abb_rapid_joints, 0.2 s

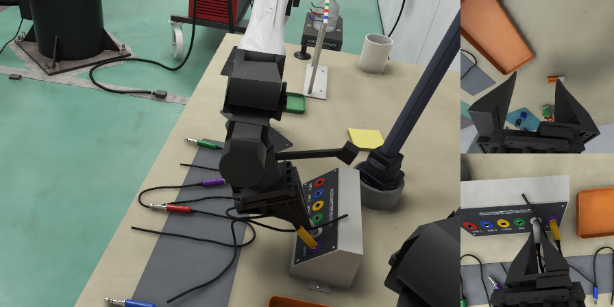R joints 45 17 102 57 67 86, 238 27 80, -22 34 -91, 66 74 11, 12. L joints 1 24 73 82 91 0, 398 297 129, 1 1 -100, 1 100 1, 75. Camera 671 328 582, -52 -60 -61, -80 60 9
T_ROB_R: MoveAbsJ [44.6,17.1,101.5,56.5,66.6,86.0], vmax, fine, tool0;
T_ROB_R: g_MoveTo 11.7;
T_ROB_L: MoveAbsJ [0.8,24.4,72.8,82.2,90.8,0.4], vmax, fine, tool0;
T_ROB_L: g_MoveTo 75.0;

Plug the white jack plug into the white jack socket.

T_ROB_R: MoveAbsJ [44.9,17.0,102.2,55.5,66.6,86.2], vmax, fine, tool0;
T_ROB_R: g_MoveTo 1.7;
